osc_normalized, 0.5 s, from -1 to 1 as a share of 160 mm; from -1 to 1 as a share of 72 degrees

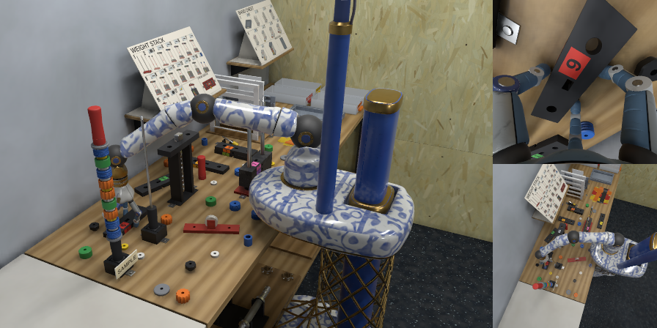R 609 287 15, 1 0 -100, 100 5 1, 74, tips 0 -48 147, 37 23 147, -36 23 147. Base. Camera -392 1320 955, 40 -79 -46, -89 -45 0

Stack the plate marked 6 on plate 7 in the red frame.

[-0.014, 0.002, -0.001, 0.000, 0.000, 0.000, 0.19, 0.000, -0.006, -0.005, -0.042, -0.023, 0.000, -0.017, 0.011, 0.000, 0.000, 0.000, 0.000]
